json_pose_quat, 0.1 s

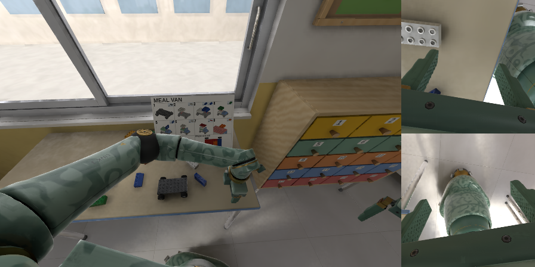R 295 -440 201, -16 1 -99, -76 -64 12, 110. L 402 -66 62, 0 0 -100, -98 -21 0, 79. Base. Camera 161 16 614, 68 14 -72, 20 -98 0
{"right": {"position": [0.295, -0.440, 0.201], "rotation": [0.030, 0.902, -0.425, -0.072], "gripper": 0.110}, "left": {"position": [0.402, -0.066, 0.062], "rotation": [0.001, 0.778, -0.628, 0.002], "gripper": 0.079}, "base": [0.000, 0.000, 0.000]}

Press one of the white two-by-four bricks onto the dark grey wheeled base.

{"left": {"position": [0.422, -0.064, 0.077], "rotation": [0.001, 0.789, -0.615, 0.002]}}
